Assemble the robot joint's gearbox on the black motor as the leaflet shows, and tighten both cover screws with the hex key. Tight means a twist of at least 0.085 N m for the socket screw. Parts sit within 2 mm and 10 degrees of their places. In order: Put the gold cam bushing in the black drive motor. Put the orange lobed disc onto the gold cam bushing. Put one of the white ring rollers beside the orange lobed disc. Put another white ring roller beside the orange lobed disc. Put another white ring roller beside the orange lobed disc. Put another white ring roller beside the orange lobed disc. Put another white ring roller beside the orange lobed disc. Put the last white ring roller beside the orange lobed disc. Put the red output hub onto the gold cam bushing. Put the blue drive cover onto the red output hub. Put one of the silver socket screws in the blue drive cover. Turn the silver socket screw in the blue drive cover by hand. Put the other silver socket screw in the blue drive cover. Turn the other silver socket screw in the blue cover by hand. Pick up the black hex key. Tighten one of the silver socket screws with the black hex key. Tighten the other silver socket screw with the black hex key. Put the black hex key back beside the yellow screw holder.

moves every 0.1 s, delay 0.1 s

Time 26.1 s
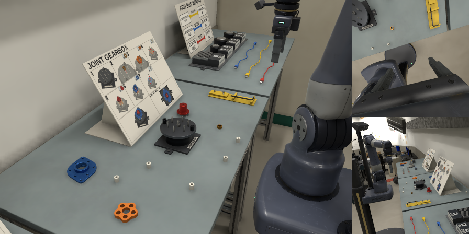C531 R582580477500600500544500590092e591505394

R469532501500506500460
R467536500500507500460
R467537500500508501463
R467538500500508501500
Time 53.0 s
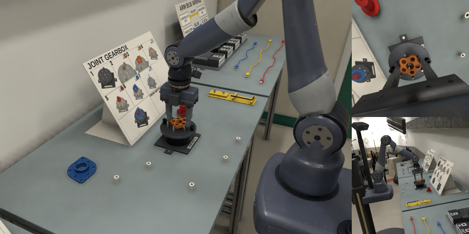C531 R505628456500600500590500457056e559513423

hold
R499501502
R500501502500501500500
R501501502500502500500
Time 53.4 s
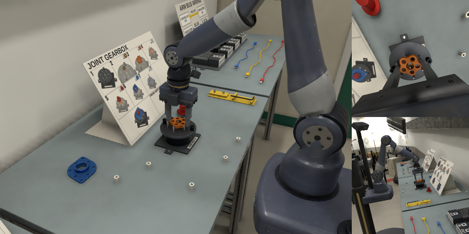C531 R504628457500600500590500457056e558513423

R500501500
R500500499500500500500
R500501500
R500501500
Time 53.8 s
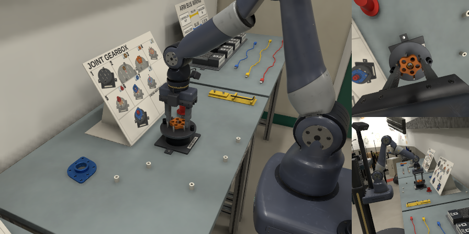C531 R504629457500600500590500456056e558513423

R500501500
R500501500
R501502500
R501502500
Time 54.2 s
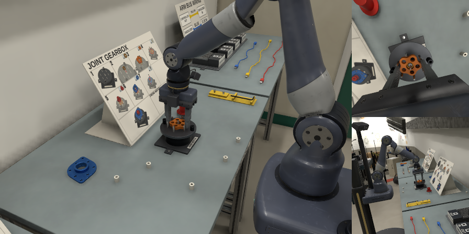C531 R504630457500600500590500456056e557514423

hold
R500501500
R500502500
hold
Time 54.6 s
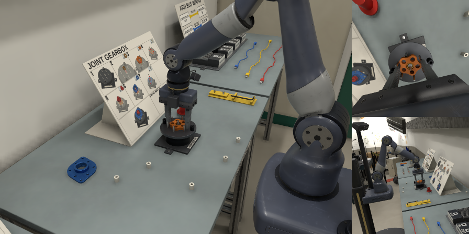C531 R504630457500600500590500456056e557514424

R501502500
hold
R501503500
hold
R501502500500499499500
hold
R500500500500500500500
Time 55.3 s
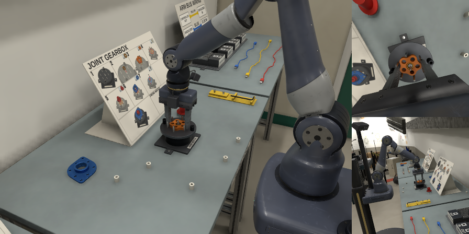C531 R504630457501600500590499457056e557514424

hold
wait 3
R501500500500500500510
R501500500500500500506
hold
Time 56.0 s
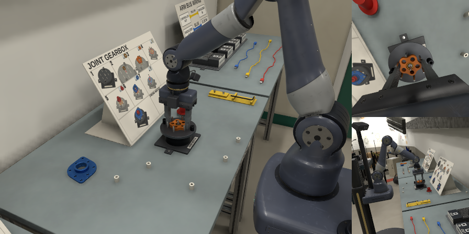C531 R504630457501600500590499457062e557514424

hold
R500499500
R500495500
R501488500500500501500
R502481500
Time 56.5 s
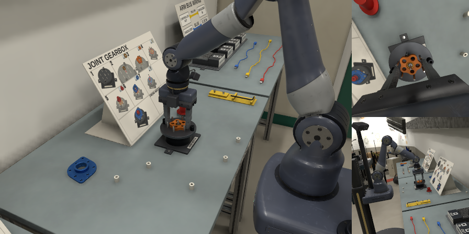C531 R504629457501600500590499457062e557514424

R503478499
R509480494500499500500
R518486486500498500500
R529493478500497500500
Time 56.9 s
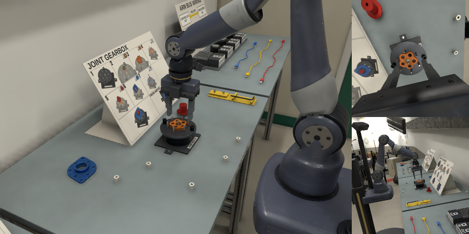C531 R507621455500600500590500457062e563511420

R537500473500495500500
R540507471500494500500
R540511470500494499500
R539515471500495499500
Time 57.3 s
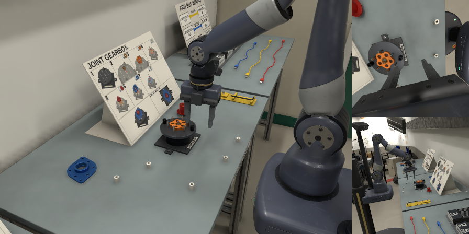C531 R522622443499600500593501464062e575507412

R538520472500495500500
R532522477499495500500
R524523483499496500500
R515521489
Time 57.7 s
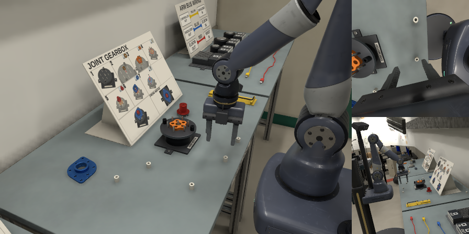C531 R537630431500600500596500472062e583505406

R507516495
R502509499
hold
R500500500500499500500
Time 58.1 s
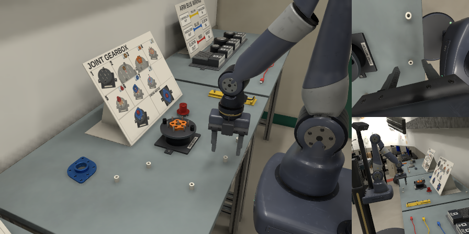C531 R540636429500600500596500472062e580506408

hold
R500500500500500500465
R501504501
R502511501
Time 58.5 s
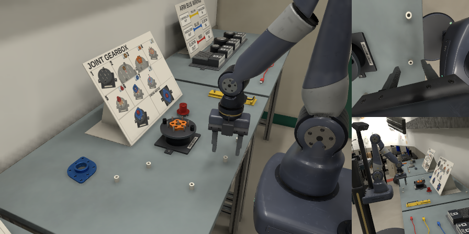C531 R540637429500600500596500473054e579506408

R502514501
R500513501
R500509500
hold
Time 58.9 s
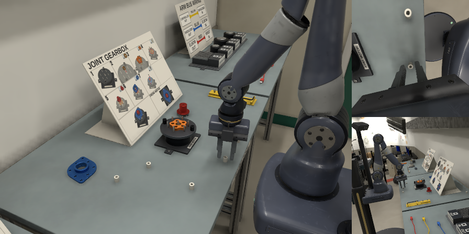C531 R540642429500600500596500473027e573507412

hold
R501499500500500500481
hold
hold
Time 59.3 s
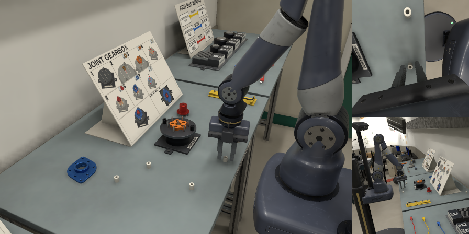C531 R541642429500600500596500473017e572507412

hold
hold
R500495501
R499486502500499500500
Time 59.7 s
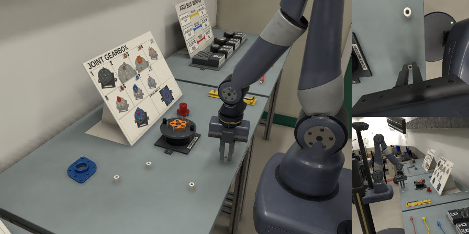C531 R540642429500600500596500473013e573507412

R493477507500498500500
R485469515500497500500
R478467523500495500500
R471469530500494500500
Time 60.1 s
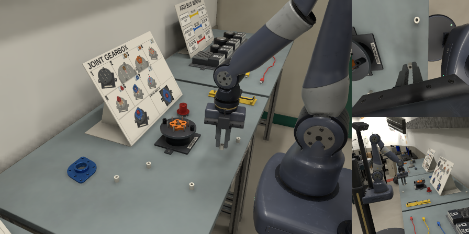C531 R536631434500600500597500476013e580506408

R466475534500493499500
R464480537501493499500
R467487534501495500500
R471493530500496501500
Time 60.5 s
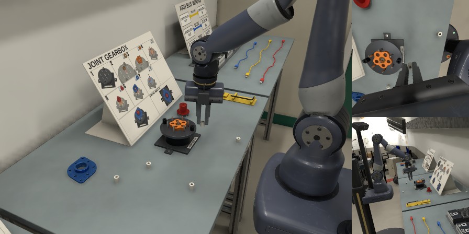C531 R521621449501600500599499486013e576507412

R478499522500497501500
R487504513
R494504507501499500500
hold
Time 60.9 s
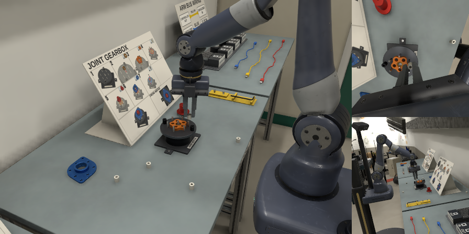C531 R513621457500600500600500490013e567510419

R500500500
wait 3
R501500500
R501502500
R500504500
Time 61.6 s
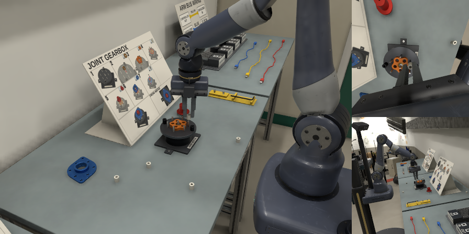C531 R513622457500600500600500490013e567510419

R500504500
R501504500
R502505500
R501505500
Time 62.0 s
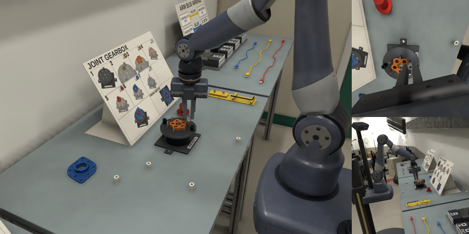C531 R513624457500600500600500490013e566510420

R501504500
R501504500
R501505500
R501505500
